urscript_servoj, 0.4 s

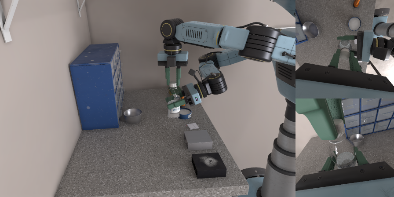R joints 70 16 -86 102 1 -86 -94, 568 -8 113, 94 -1 -35, 0 -100 1, 54. L joints 106 -5 -100 42 -70 95 118, 552 -9 204, 0 0 -100, -95 31 0, 28. Torso joints 265. Camera 674 829 523, -2 -91 -42, -100 4 -5
servoj([1.2173, 0.2845, -1.5037, 1.7833, 0.0255, -1.5067, -1.6483]) # right
rq_move(130) # right
servoj([1.8587, -0.0795, -1.7512, 0.7367, -1.2275, 1.6547, 2.0614]) # left
rq_move(190) # left
set_torso([0.265])

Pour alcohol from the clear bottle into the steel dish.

servoj([1.2176, 0.2850, -1.5049, 1.7846, 0.0232, -1.5097, -1.6480]) # right
rq_move(153) # right
servoj([1.8814, -0.0958, -1.7675, 0.7037, -1.2024, 1.6705, 2.4321]) # left
rq_move(214) # left
